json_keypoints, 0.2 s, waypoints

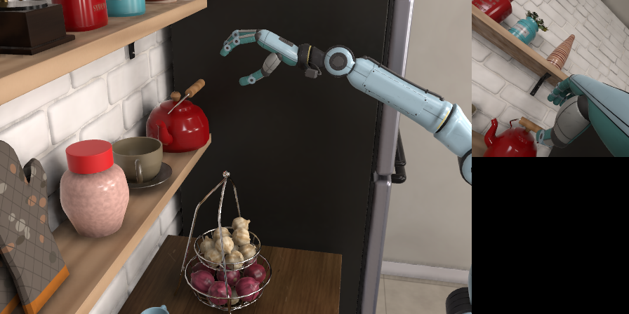R 926 -22 624, 85 -1 -53, 53 -1 85, 69, tips 18 12 148, 25 99 149, 5 99 149, -15 100 145, -33 103 130. Camera 639 1252 932, 20 -89 -40, -98 -22 -1
{"arm": {"points": [824.4, -21.6, 687.4, 902.5, -21.9, 585.9, 949.8, -22.6, 661.7], "thumb": [17.6, 12.1, 148.0], "index": [24.8, 99.1, 149.3], "middle": [4.9, 99.3, 149.3], "ring": [-14.8, 99.9, 144.8], "little": [-32.7, 102.7, 130.2]}}

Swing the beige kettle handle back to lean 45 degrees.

{"done": true}
